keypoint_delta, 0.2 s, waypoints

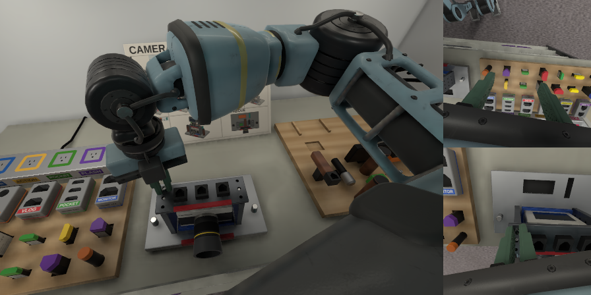R -117 325 202, 1 100 0, 92 -1 40, 9. L -350 200 12, 0 100 0, -100 0 -3, 70. Base. Head -27 47. Camera 470, 0 73 69, 100 0 0

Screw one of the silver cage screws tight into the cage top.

R500500500506500513494500486 L500500500 B500500500
